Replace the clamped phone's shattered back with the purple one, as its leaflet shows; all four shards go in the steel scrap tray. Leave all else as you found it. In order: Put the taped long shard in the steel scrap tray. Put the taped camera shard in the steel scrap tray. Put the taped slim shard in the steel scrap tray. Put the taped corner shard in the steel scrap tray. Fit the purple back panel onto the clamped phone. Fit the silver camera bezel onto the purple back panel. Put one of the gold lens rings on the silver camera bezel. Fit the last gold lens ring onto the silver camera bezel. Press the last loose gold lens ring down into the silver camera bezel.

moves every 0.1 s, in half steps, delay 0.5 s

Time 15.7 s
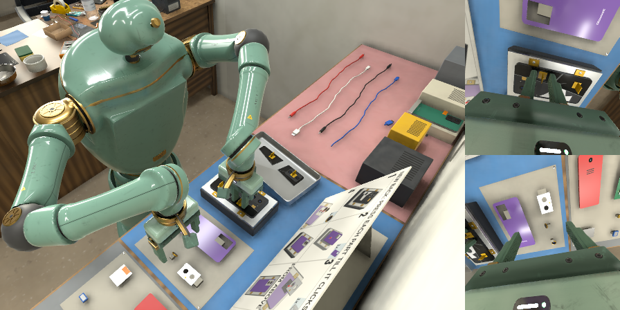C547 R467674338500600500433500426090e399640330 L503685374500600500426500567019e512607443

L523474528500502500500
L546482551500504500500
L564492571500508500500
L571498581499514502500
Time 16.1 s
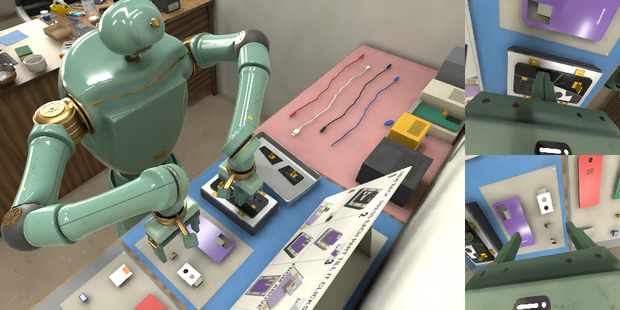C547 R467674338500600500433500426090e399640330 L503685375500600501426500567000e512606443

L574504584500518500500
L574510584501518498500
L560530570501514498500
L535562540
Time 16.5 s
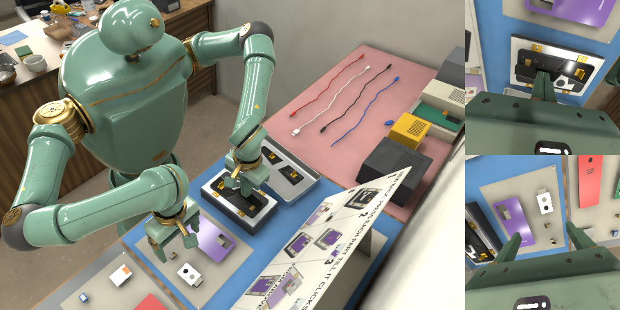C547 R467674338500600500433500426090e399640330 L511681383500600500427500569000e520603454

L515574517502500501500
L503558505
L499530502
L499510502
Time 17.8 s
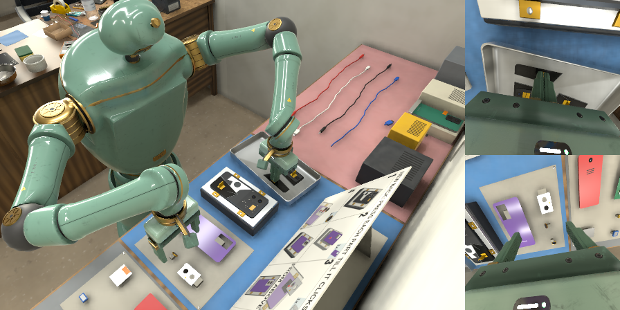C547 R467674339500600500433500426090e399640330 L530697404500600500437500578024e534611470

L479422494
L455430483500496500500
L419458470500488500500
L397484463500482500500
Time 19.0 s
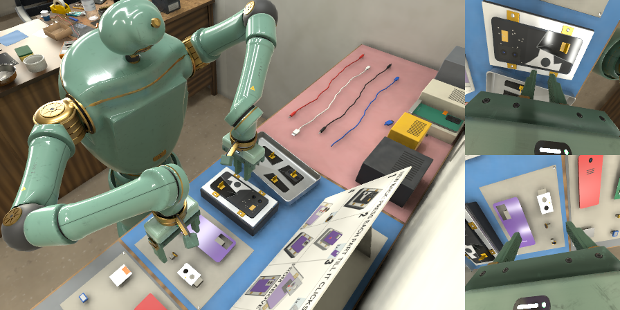C547 R467674339500600500433500426090e399640330 L500680393501600500427500568024e510591454

L500498500
hold
L499500502500500500476
L499498502
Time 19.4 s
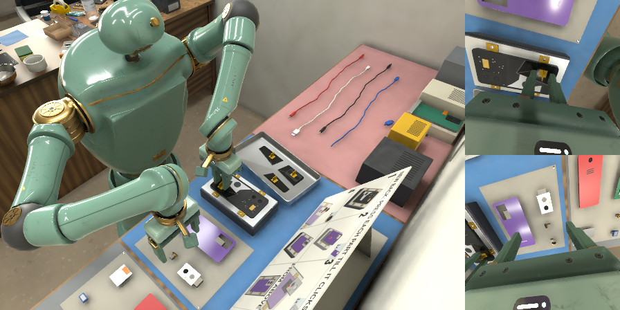C547 R467674339500600500433500426090e399640330 L490685389501600500426500568024e505592449

hold
hold
L503490505
L507478513
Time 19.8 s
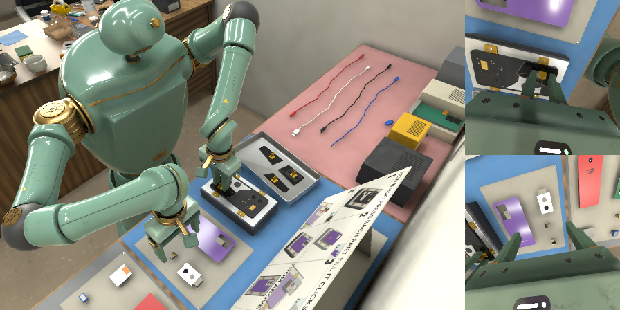C547 R467674339500600500433500426090e399640330 L490685389500600500426500567023e505592449

L523474536
L543484565500504500500
L560492585500508500500e561494581
L566498595500514500500
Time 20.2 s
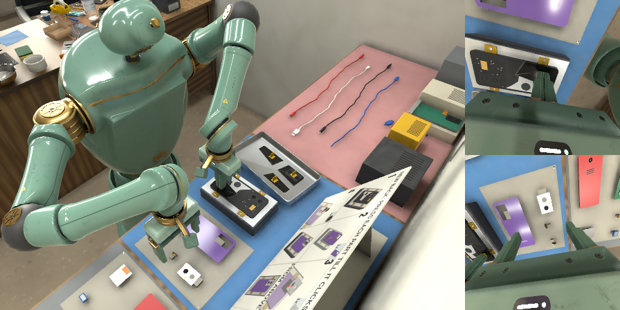C547 R467674338500600500433500426090e399640330 L490684389500600500426500567000e506591450

L568502599503518500500e569516600
L568506599503518500500e569530607
L557530583501512498500e563548585
R499498502 L536564551e549554538
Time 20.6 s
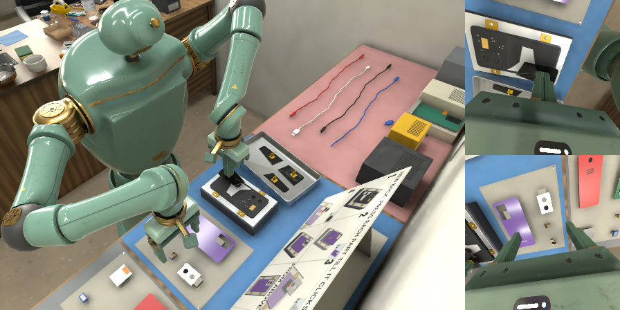C547 R467674339500600500433500426090e399640330 L499681402500600499428500570000e514588463

L519574525
L505560509
L499534504
L499512502500500500500
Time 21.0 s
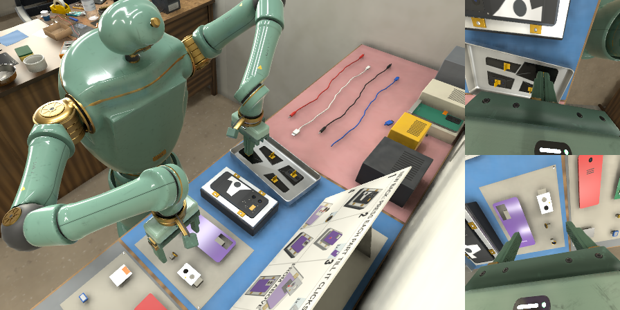C547 R467674339500600500433500426090e399640330 L513683422500600499437500578000e529595485

hold
hold
R507510513e507500501 L499500502500500500540
R518520529e516502502 L499498502
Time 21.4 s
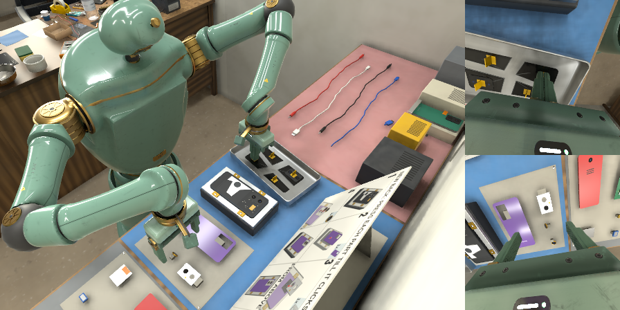C547 R467674339500600500433500426090e398640330 L516696425500600500437500578000e534602483

R527530547500498500500 L500482500
R534542560 L500458500
R539550564501496498500 L505432504
R536552558501496498500 L515418510
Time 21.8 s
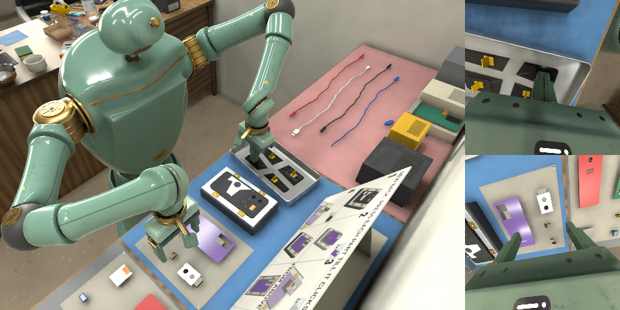C547 R468675340500600500433500426090e399640330 L516697425500600500437500578009e534602484

R524546541 L544428525e506502563
R511536521500498500500 L572448538e526538577
R504520508 L587470545e524544570
R502506501 L584484545e518544558
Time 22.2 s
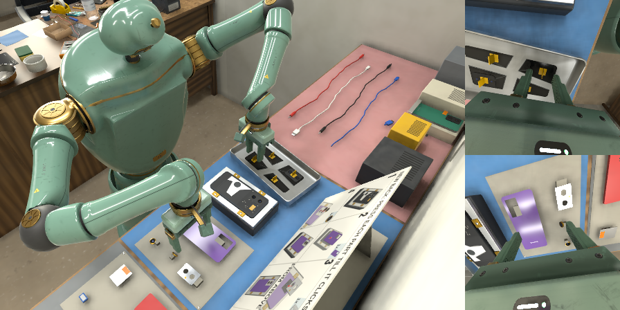C547 R476684351500600500434500424090e408645333 L516688425500600500437500578040e532598487

L566490536e512534540
L547496527e507524526
R497498500 L525498514
hold
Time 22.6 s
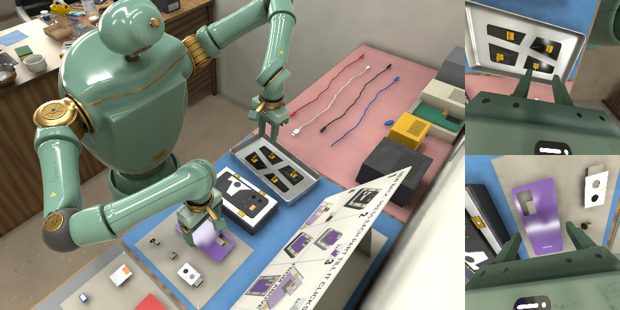C547 R479692357499600500436500423090e412650334 L530676432499600499437500578040e535603503

hold
hold
R500510500
R501518498
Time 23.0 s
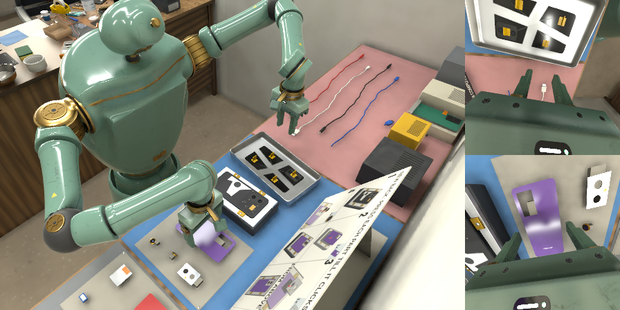C547 R479692357500600500436500423090e412650334 L541674437499600500437500578040e537608509

R500518497 L500498500
R498514499
hold
hold
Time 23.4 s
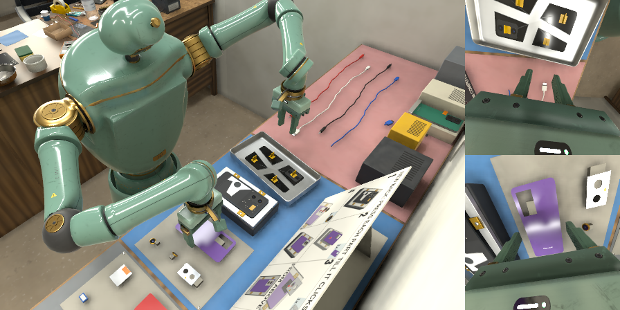C547 R479693357500600500436500423090e412651334 L541674437500600500437500578040e537608509

hold
R499500502498500499481
hold
hold
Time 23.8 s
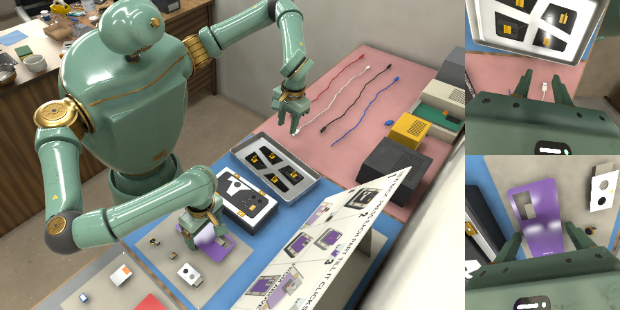C547 R479696357500600500436500423090e411653335 L541674437500600500437500578040e537608509

R500498500
R500488500
R499470502500500500496
R507448511500502500500
R519428525
